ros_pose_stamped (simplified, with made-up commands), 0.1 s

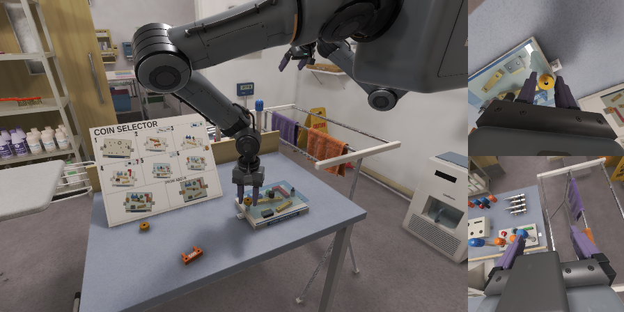R 608 -71 419, 70 0 -72, 0 -100 0, 94. L 218 338 62, 0 1 -100, 62 79 1, 37. Base. Camera -359 627 547, 83 -35 -45, -39 -92 -2
right_pose: {position: {x: 0.6076, y: -0.0705, z: 0.4193}, orientation: {x: -0.927, y: 0.000, z: -0.375, w: 0.001}}
right_gripper: {position: 0.0940}
left_pose: {position: {x: 0.2175, y: 0.3381, z: 0.0624}, orientation: {x: 0.326, y: 0.945, z: 0.003, w: 0.000}}
left_gripper: {position: 0.0370}
base: {forward: 0.0000, left: 0.0000, turn_left: 0.000}

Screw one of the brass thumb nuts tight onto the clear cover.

right_pose: {position: {x: 0.6076, y: -0.0705, z: 0.4192}, orientation: {x: -0.927, y: 0.000, z: -0.375, w: 0.000}}
left_pose: {position: {x: 0.2177, y: 0.3380, z: 0.0623}, orientation: {x: 0.096, y: 0.995, z: 0.001, w: 0.003}}
base: {forward: 0.0001, left: 0.0000, turn_left: 0.000}
